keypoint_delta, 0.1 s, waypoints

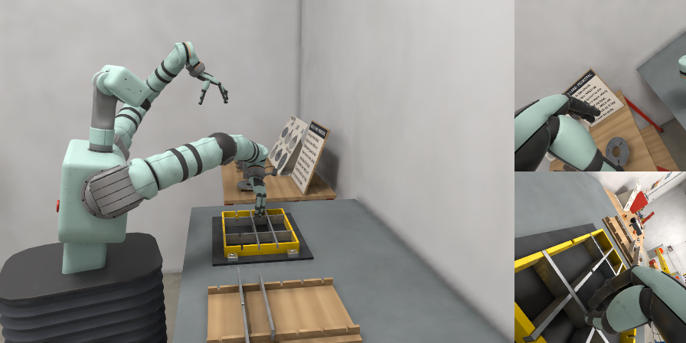R -6 477 1209, -15 98 -9, 19 -6 -98, 5, tips 13 32 105, 19 49 106, 4 49 106. L -169 138 1494, 0 100 0, -93 0 -37, 81, tips 13 10 103, 18 -89 104, 3 -90 105. Base. Camera 529, 0 27 96, 100 2 0

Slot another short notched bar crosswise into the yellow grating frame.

R501482489497500510500500498t500495500i500504500m500504500 L500500499500500501500500501 B500500500
